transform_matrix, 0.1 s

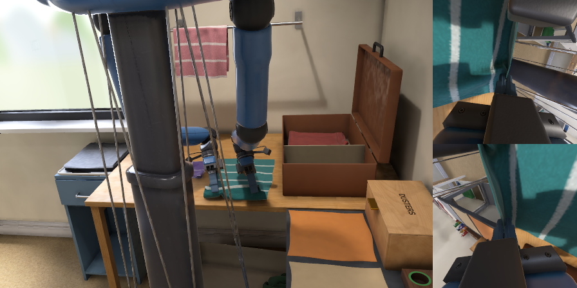R 293 -136 801, -54 -38 -75, 76 17 -63, 6. L 261 12 802, -56 -32 -76, -76 -16 63, 3. Base. Camera -895 -507 1516, 85 37 -38, 37 -93 -8
right matrix: -0.365 0.760 -0.537 0.293 0.909 0.166 -0.383 -0.136 -0.202 -0.628 -0.751 0.801; gripper: 0.006
left matrix: 0.325 -0.759 -0.564 0.261 -0.934 -0.164 -0.317 0.012 0.148 0.630 -0.762 0.802; gripper: 0.003
base: 0.000 0.000 0.000

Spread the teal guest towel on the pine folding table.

right matrix: -0.379 0.715 -0.588 0.300 0.906 0.157 -0.393 -0.134 -0.189 -0.682 -0.707 0.796; gripper: 0.000
left matrix: 0.335 -0.713 -0.615 0.269 -0.932 -0.155 -0.328 0.013 0.138 0.683 -0.717 0.797; gripper: 0.000
